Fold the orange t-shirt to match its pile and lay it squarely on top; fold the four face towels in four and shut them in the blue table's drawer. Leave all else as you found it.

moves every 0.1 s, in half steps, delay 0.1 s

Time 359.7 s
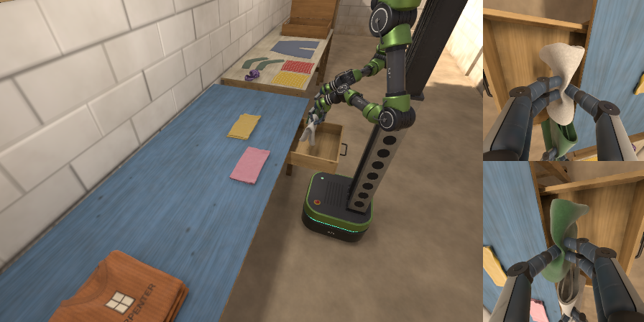C542 R627700606476596510589526463003t500488644i512509646m488507646e725639644 L608700562476597510411474537003t500510643i512489646m488490646e659636468

R498542500503500507500 L498542500503500507500
R500544500503500509500 L498546500503500507500
R498546502503500507500 L498546500503500507500
R498546502503500509500 L498546502503500509500
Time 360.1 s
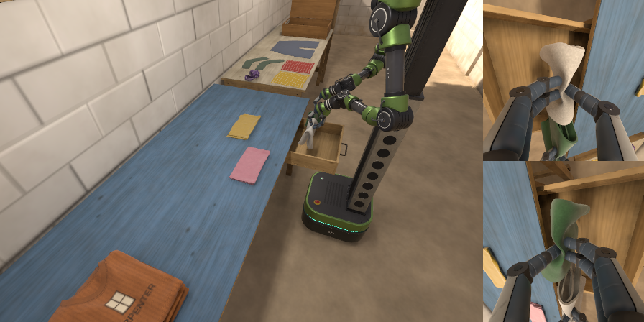C542 R626707607472595512588531463003t500488644i512509646m488507645e723639645 L608707562472595512412470537003t500510643i512489646m488490645e657637469

R496542501503500509500 L498542502503500509500
R494540501503500509500 L495540503503500509500
R487536504503500509500 L489536504505500509500
R481534507505500509500 L481534507505500509500
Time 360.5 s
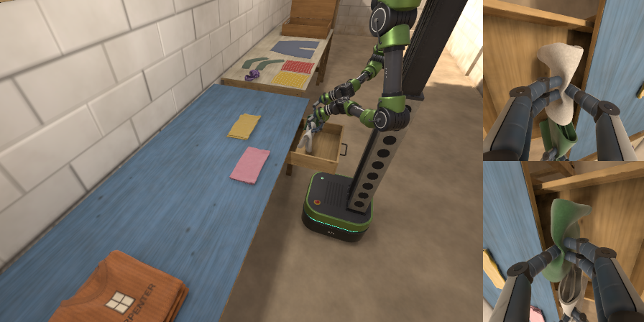C542 R625714607467593513586536463003t500488644i512509646m488507645e721640645 L607714563467594513414465536003t500510643i512489646m488490645e655638470

R474532512505500509500 L472532512505500509500
R467530515505500509500 L465530515505500509500
R463530516504500511500 L463530516504500511500
R461530516504500511500 L461530516502500510500
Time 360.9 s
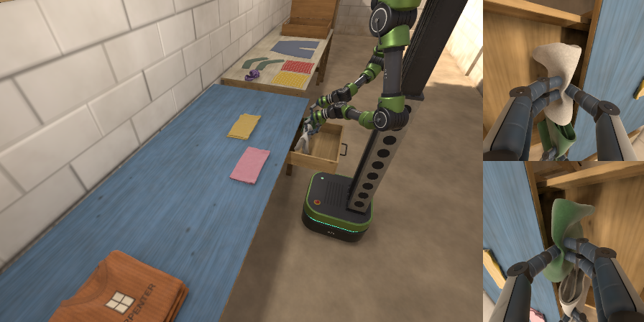C542 R620719609462591516584541464003t500488644i512508646m488507645e720642640 L601719565462591516416459535003t500510643i512490646m488490645e658640475

R465530515 L465530515503500509500
R472530512503498507500 L472530512503500507500
R482530509 L483530507
R489530504 L491530503
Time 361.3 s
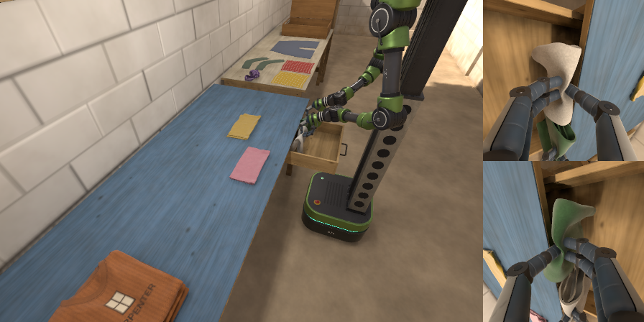C542 R614724612458589517582545466003t500488644i512508646m488507645e718644635 L596724568459589517417455534003t500510643i512490646m488490645e659642480

R498522502 L496522501
hold
hold
hold
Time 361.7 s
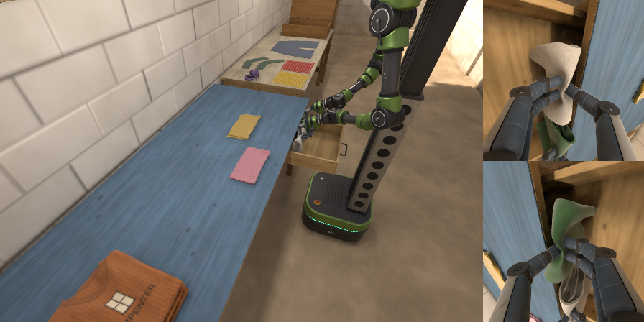C542 R614727612458589517582545466003t500488644i512508646m488507645e717644635 L595727568458589517417455534003t500510643i512490646m488490645e659643482

hold
hold
hold
R500502500
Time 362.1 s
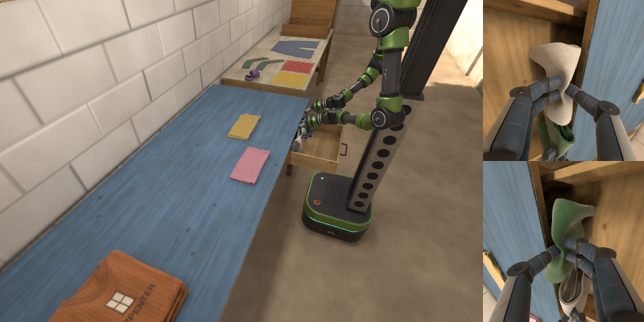C542 R614727612458589517582545466003t500488644i512508646m488507645e717644635 L595727568458589517417455534003t500510643i512490646m488490645e659643482

hold
hold
hold
hold
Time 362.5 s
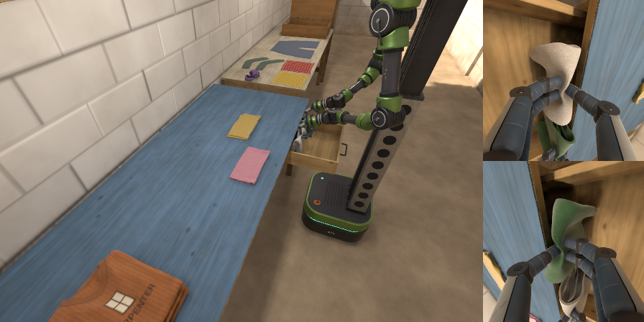C542 R614727612458589517582545466003t500488644i512508646m488507645e717645635 L595727568458589517417455534003t500510643i512490646m488490645e659643482

hold
hold
R500504500 L502504500
R504512499 L504512499
R509520495 L509520495
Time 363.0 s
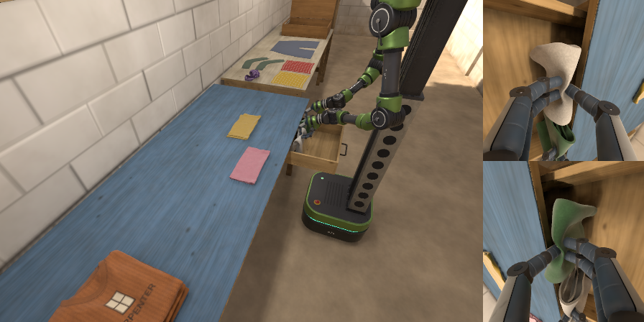C542 R614727612458589517582545466003t500488644i512508646m488507645e717645634 L596727568458589517417455534003t500510643i512490646m488490645e659643482

R513524494 L515524494
R517524493 L519524493
R524520492 L524520492
R528516488 L526516488
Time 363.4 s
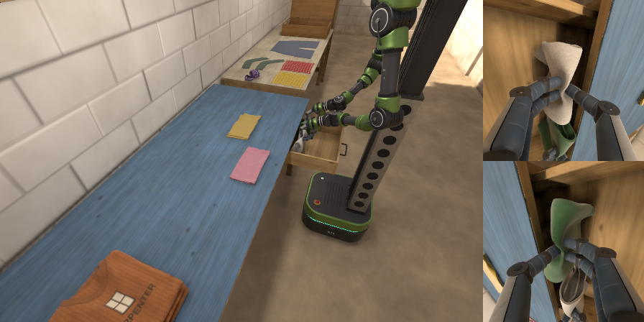C542 R616731611458589517582546466003t500488644i512508646m488507645e715645636 L598731567458589517418455534003t500510643i512490646m488490645e657643481

R532512487 L530512487
R535510485 L535510485
R537512486 L537512484
R537512486 L537512484
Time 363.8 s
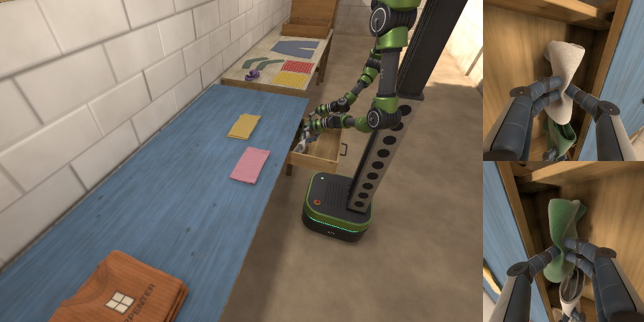C542 R622733608458589517582546466003t500488644i512508646m488507645e714644641 L604732564458589518418455534003t500510643i512490646m488490645e652642478

R535514485 L535514485
R535514485 L532514487
R532520487 L532518487
R530524487 L530522487
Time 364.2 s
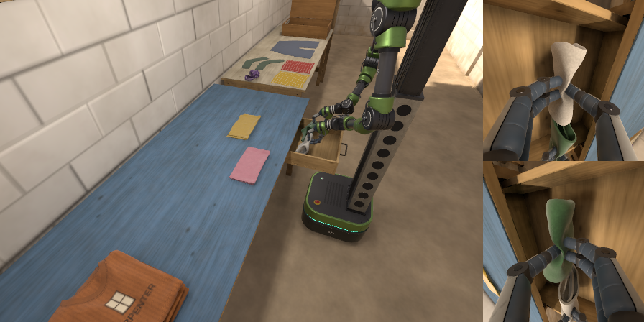C542 R628735606458589517582546466003t500488644i512508646m488507645e710644645 L610735562458589518418455534003t500510643i512490646m488490645e645642477

R528528488 L530528489
R526530488 L526530490
R519522493 L519522493
R509512495
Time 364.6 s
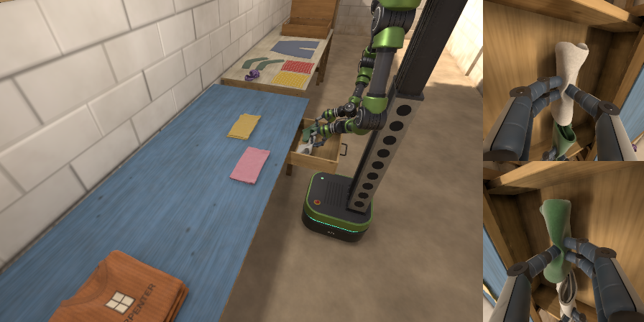C542 R633739604458589517582546466003t500488644i512508646m488507645e706645646 L614739560458589518418455534003t500510643i512490646m488490645e639643479

hold
hold
L500502500
R502504500 L502504500
R509514497 L509514497
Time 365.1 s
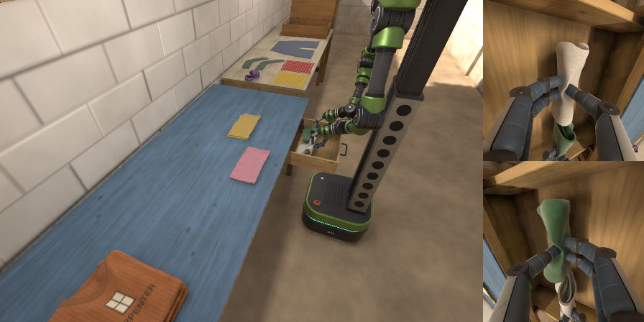C542 R633740604458589517582546466003t500488644i512508646m488507645e705645646 L615739560458589517417455534003t500510643i512490646m488490645e638643479

R517526493 L515526494
R520534489 L522534491
R522538491 L522538491
R520538491 L522538491
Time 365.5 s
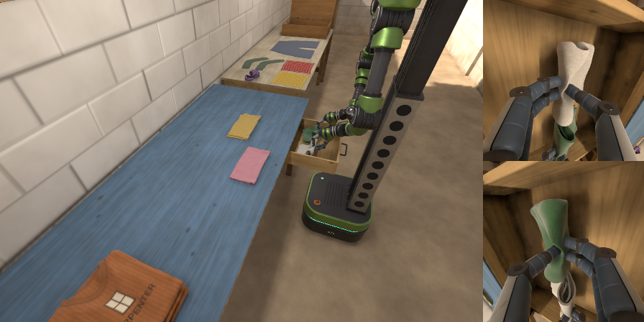C542 R636744602458589517582546466003t500488644i512508646m488507645e701646645 L618744558458589518418455534003t500510643i512490646m488490645e635644483

R519540493 L519540493
R517540493 L515540492
R513538494 L515538494
R511534496 L511534496
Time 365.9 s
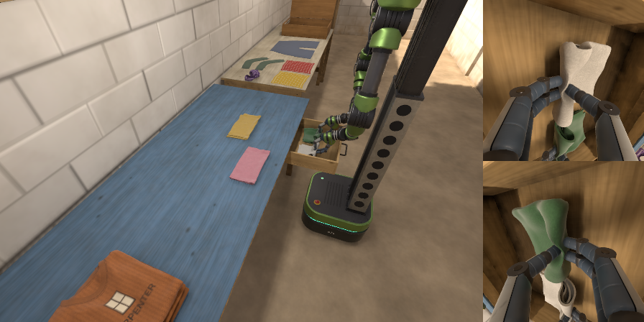C542 R639751601458589517582546466003t500488644i512508646m488507645e697647641 L621751557458589518418455534003t500510643i512490646m488490645e634646489

R507530497 L509530497
R504520499 L504520499
hold
hold
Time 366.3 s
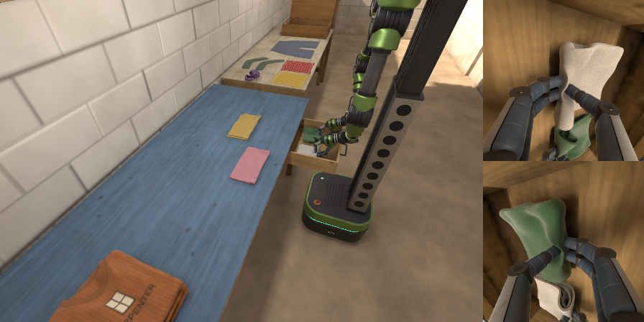C542 R640755601458589517582546466003t500488644i512508646m488507645e695648638 L622754557458589518418455534003t500510643i512490646m488490645e634647492

hold
R502502500m500491496
R502502498t500505497i500498498m500498498 L502502498t500497498i500503497m500502498
R504500499t500492500i500512501m500512501 L504500499t500511501i500490500m500489501
R504498499t500482501i500520501m500521501 L504498499t500520502i500482500m500481501
R504498499t500481501i500521501m500521501 L504498499t500520502i500481501m500481501
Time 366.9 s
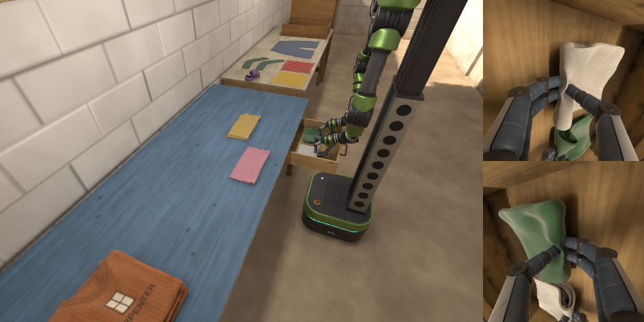C542 R640754601458589517582546466012t500484644i512514646m488513646e695648639 L622754557459589517417455534013t500515644i512485646m488485646e634646492

R502498498t500487501i500513501 L502498498i500488500m500488500
R502498498t500495500m500506500 L504498499t500505500i500495500m500495500
R504496499i500501500 L504496499
R504490499 L504490499
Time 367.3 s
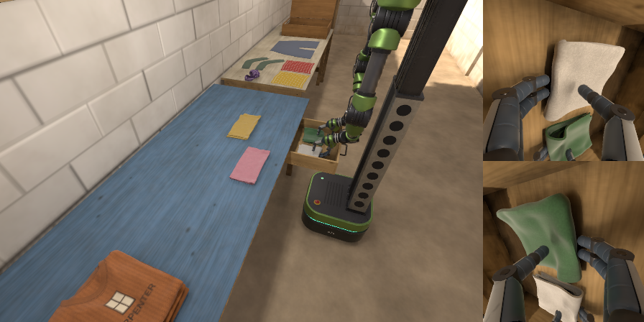C542 R641754600458589517582546466045t500469645i512530647m488530647e695648639 L623753556458589517418455534044t500532645i512470646m488470646e633646492

R507480497498502498500 L505482497
R506474499 L505474497498500498500
R507472497 L507472497
R507472497500500498500 L506472499499500496500
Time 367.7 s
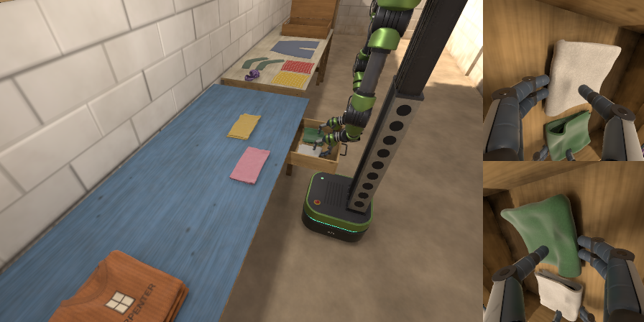C542 R642750600459590517582545465044t500469645i512530647m488530647e696647643 L624750556459590517417456534044t500532645i512470646m488470646e631645489

R507472497 L507472497
R506472499499500496500 L505472497498500498500
R502470498 L504470499498500498500
R491460505495500491500 L491460503497500493500
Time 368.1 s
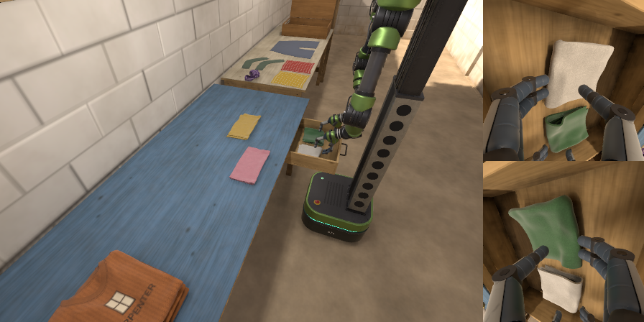C542 R643745600460590517583543465044t500469645i512530647m488530647e697645647 L625745556461590516416457535044t500532645i512470646m488470646e628644486

R478448509494500487500 L478446511496500487500
R467438515494500485500 L466436513495500483500
R463432514494500485500 L463432516493500483500
R463432514492500485500 L463432516492500485500
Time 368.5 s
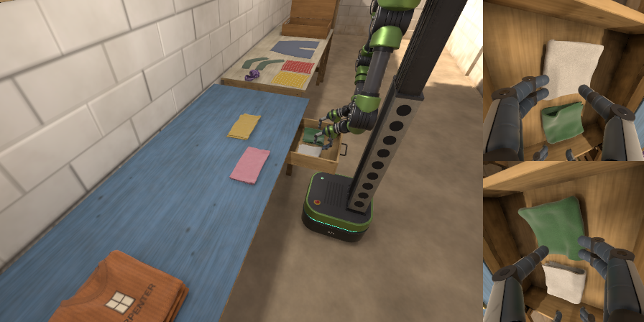C542 R639736601468594514586535463044t500469645i512530647m488530647e708643651 L621735557468594513413465536044t500532645i512470646m488470646e637640474

R463432516492500485500 L463432516494500485500
R463432518492498485500 L461434516494500485500
R463436516494498487500 L463438514494500485500
R474454510495500491500 L474456510498502490500
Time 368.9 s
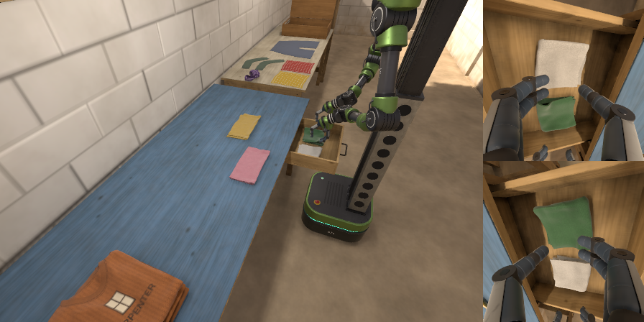C542 R633724604478597509589524462044t500469645i512530647m488530647e720641646 L615723560478597509410476537044t500532645i512470646m488470646e653638470

R487478506 L487478504
hold
hold
L500502500
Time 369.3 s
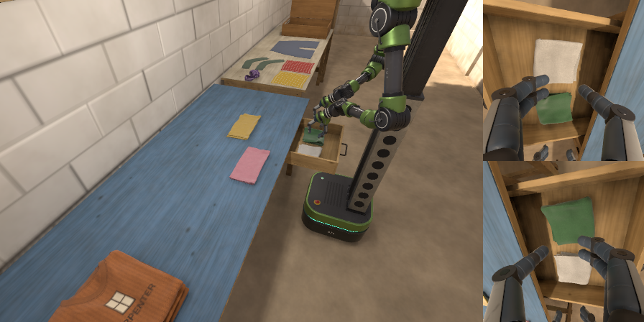C542 R631719605480598508590521462044t500469645i512530647m488530647e722641644 L613719561481598508410479538044t500532645i512470646m488470646e657638471

R498500502500502500500 L498500502500498500500
R490490515496512499500 L485488506500488498500
R477476531494526497500 L472476510501478496500
R469466544492536497500 L463466514503472494500
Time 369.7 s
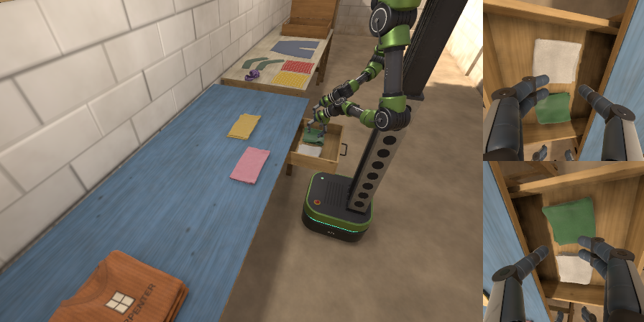C542 R629717607481598507588520456044t500469645i512530647m488530647e723641641 L610717561482598508408480533044t500532645i512470646m488470646e658639473

R464462547492540497500 L461462516503470492500
R464462547492540499500 L459462516503468492500
R464462547492540499500 L459462516501468492500
R464462547492540499500 L459464516501468492500
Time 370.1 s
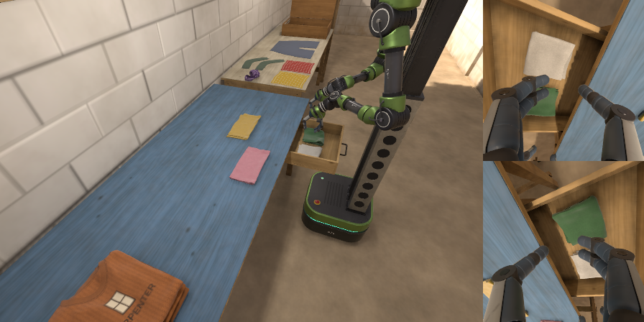C542 R623710615484599506575516436044t500469645i512530647m488530647e723643632 L604710564485599506402484515044t500532645i512470646m488470646e661642480

R464464547492540497500 L459464516501470492500
R459476552494540497500 L459476518501468494500
R454490560494542497500 L458490520501468496500
R449500565496542497500 L458500524501468496500
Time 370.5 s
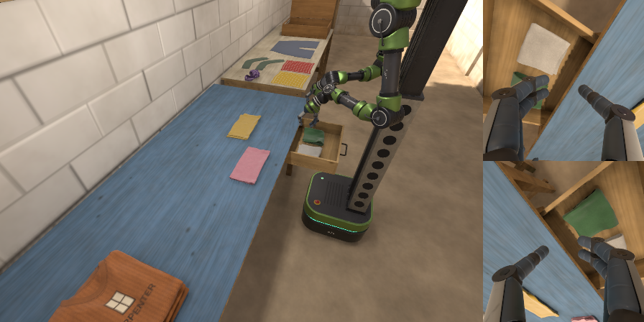C542 R616706624487599505557511419044t500469645i512530647m488530647e717646624 L597705567488599505401488496044t500532645i512470646m488470646e661645489

R447502567496544497500 L458502524501468496500
R447502567496544497500 L458502524501468496500
R447502565496544497500 L458504524499468496500
R449502565496542497500 L460504524499468496500
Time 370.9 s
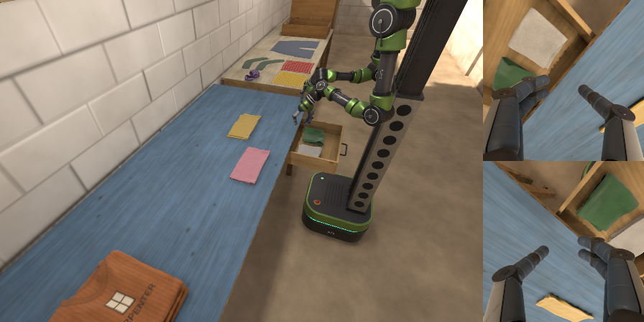C542 R607706636490599505534508406044t500469645i512530647m488530647e705649618 L589706571490599503403491477044t500532645i512470646m488470646e656648500

R449502565498542498500 L460502524499468496500
R449502565496544497500 L460502524501468496500
R447502565496544497500 L458502524501470496500
R447502567496544497500 L458504522501470494500
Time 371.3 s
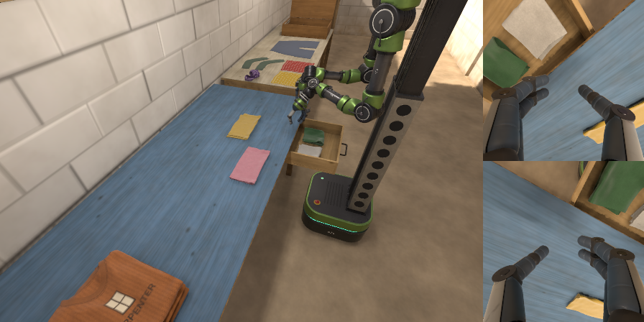C542 R598706647493600504509505401044t500469645i512530647m488530647e689650618 L582706575492600502409494459044t500532645i512470646m488470646e650650510

R449502567496542497500 L460504522501468494500
R449502567496542497500 L460502522501468496500
R449502565496542497500 L460502524499468496500
R449502565496544497500 L460502524499468496500
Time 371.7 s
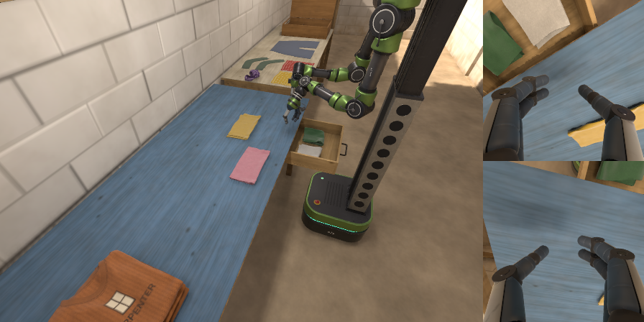C542 R589706659496600503483502401044t500469645i512530647m488530647e673649621 L575706579495600501419496442044t500532645i512470646m488470646e643650520

R449502565497544495500 L458502522501468496500
R449502565497544495500 L460502522501468496500
R449500565496542497500 L460502522501468496500
R449500565496542497500 L460502522501468494500
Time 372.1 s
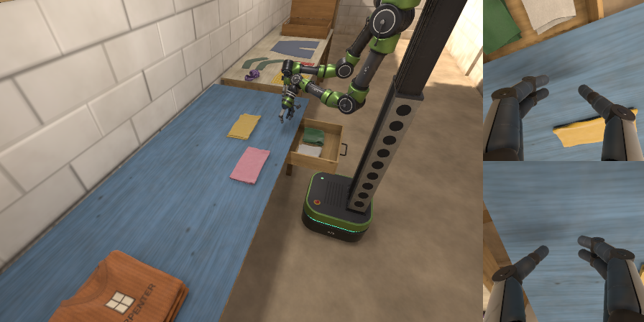C542 R580707670499600501458500409044t500469645i512530647m488530647e656644628 L568706583498600500431499427044t500532645i512470646m488470646e636649529

R454500562496540497500 L462502522501470496500
R467500543498528498500 L474502514501480496500
R484500522500514500500
L500500500500498500500
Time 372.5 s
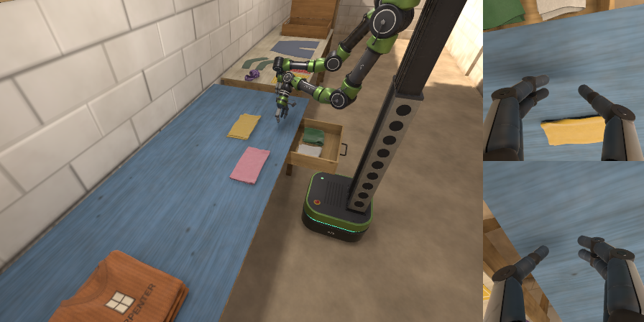C542 R573707679500600500442500418044t500469645i512530647m488530647e643637635 L562707586501600500442500419044t500532645i512470646m488470646e629647536

hold
hold
hold
L500502500
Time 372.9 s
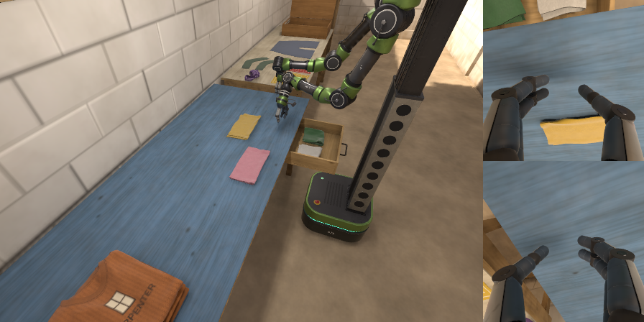C542 R574707678500600500442500419044t500469645i512530647m488530647e643637635 L562707586500600500442500419044t500532645i512470646m488470646e629647536

B501503501
B504510505
B509522511
B514534517
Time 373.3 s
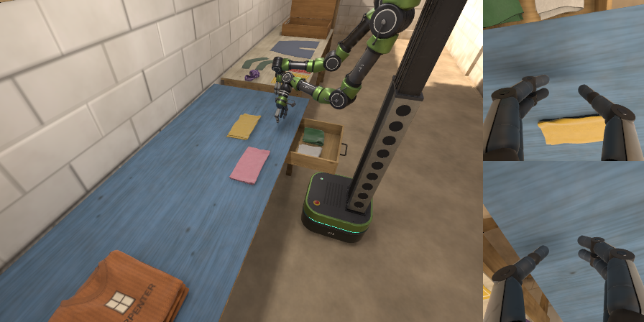C542 R569707674499600499443499418044t500469645i512530647m488530647e639637631 L560706582500600500443500418044t500532645i512470646m488470646e626647532

B518544521
B521552525
B523558528
B524561530
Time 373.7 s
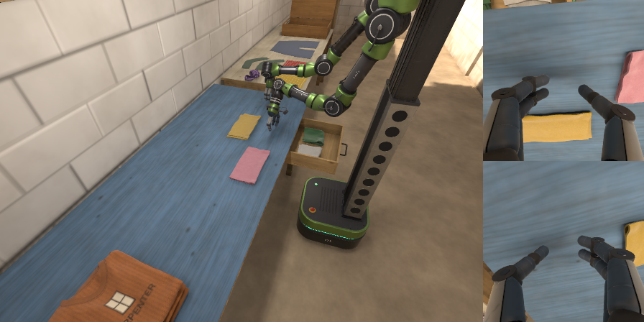C542 R545707649500600500449500414044t500469645i512530647m488530647e619637611 L542707556500600500449500414044t500532645i512470646m488470646e613647511

B524562531
B524561530
B523557528
B521551525
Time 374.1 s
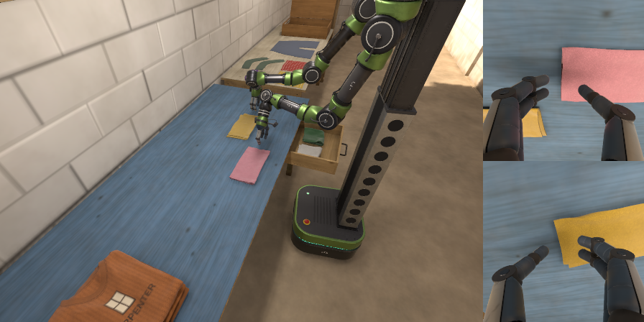C542 R519707616500600500457500410044t500469645i512530647m488530647e596637585 L524707524500600500457500410044t500532645i512470646m488470646e599647485

B517543522
B513533517
B509521511
B504510505
